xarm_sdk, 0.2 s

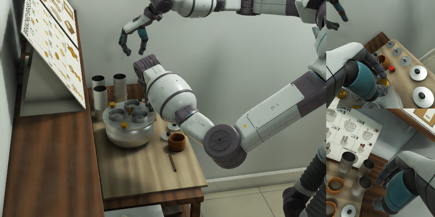R 800 -325 275, -1 0 -100, 100 6 -1, 32, tips 21 31 153, 34 84 155, 9 84 154. L 694 -78 158, 1 1 -100, -22 98 0, 14, tips 22 -41 153, 34 -77 156, 9 -73 154. Base. Camera 451 1608 1174, 10 -85 -52, -99 -12 1
right.set_servo_cartesian([799.6, -324.9, 275.1, -179.4, 0.1, 93.3])
right.set_gripper_position(230)
right.move_thumb(20.9, 31.5, 153.3)
right.move_index(33.6, 84.0, 154.9)
right.move_middle(9.1, 84.0, 154.2)
left.set_servo_cartesian([694.1, -77.7, 158.3, 179.8, 0.4, -167.3])
left.set_gripper_position(97)
left.move_thumb(22.0, -41.2, 153.5)
left.move_index(33.9, -77.4, 155.9)
left.move_middle(8.9, -73.1, 154.5)
base.move(0.0, 0.0, 0.0)

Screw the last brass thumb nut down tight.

right.set_servo_cartesian([800.4, -325.0, 275.1, -179.4, 0.1, 93.3])
right.move_thumb(21.0, 31.3, 153.4)
right.move_index(33.6, 83.7, 154.9)
right.move_middle(9.1, 84.1, 154.2)
left.set_servo_cartesian([695.2, -77.1, 160.5, 179.8, 0.0, -169.1])
left.set_gripper_position(0)
left.move_thumb(21.0, -45.2, 152.3)
left.move_index(32.9, -68.9, 153.4)
left.move_middle(9.1, -72.9, 154.7)
base.move(0.0, 0.2, 0.0)
